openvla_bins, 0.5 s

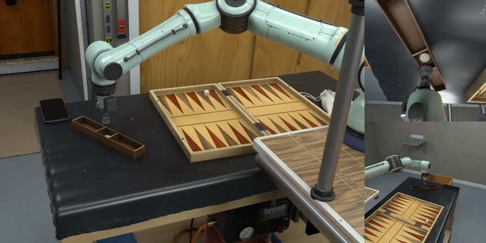R -222 4 1298, -3 89 46, 78 -27 56, 0. Camera 670, 3 -89 -46

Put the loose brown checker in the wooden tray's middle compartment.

127 150 140 128 128 128 0
